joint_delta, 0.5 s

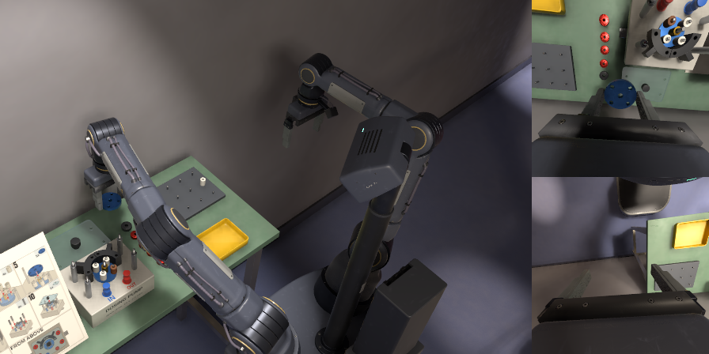R joints -27 6 -15 84 -18 95 11, 396 -243 257, 0 0 -100, 0 100 0, 110. L joints 11 37 28 56 -36 94 13, 567 272 171, -1 0 -100, -3 100 0, 57. Torso joints 433. Base. Camera -464 889 1479, 46 -54 -71, -67 -73 12

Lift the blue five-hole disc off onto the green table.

R500499500501500501500500 L423664468366469469525491 B500500500
